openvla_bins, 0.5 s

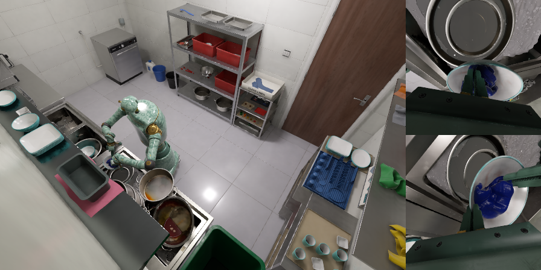R -880 205 1919, -6 93 37, 38 37 -85, 2. L -811 281 1867, -38 39 84, -86 18 -48, 5. Base. Camera 2499, 1 -65 -76

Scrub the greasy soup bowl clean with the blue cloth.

128 128 128 128 128 128 0 104 106 156 128 128 128 10 128 128 128
